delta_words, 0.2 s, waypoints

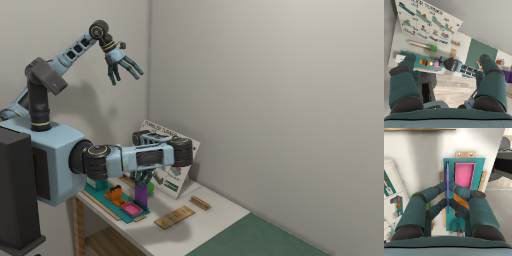R -174 788 1348, -1 100 0, -69 -1 -72, 0, tips 19 -7 130, 19 7 131, -19 7 131, -19 -7 131. L -254 330 1437, 47 87 16, 81 -36 -47, 112, tips 19 66 131, 19 -66 131, -19 -66 131, -19 66 131. Base. Camera 1697, 2 35 94, 100 -7 0

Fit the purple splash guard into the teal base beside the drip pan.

R down 7 tipaway 0t500511494i500482490m500481490r500518490 L right 0 tipaway 0 B500500500
